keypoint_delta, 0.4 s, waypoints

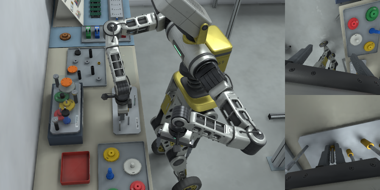R -34 1378 1045, 0 100 0, -10 0 99, 15. L 179 1169 734, 0 100 0, -95 0 33, 110. Base. Camera 2261, 4 76 65, 100 -5 0

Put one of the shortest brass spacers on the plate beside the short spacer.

R500507501497500514500500485 L500500500 B500500500
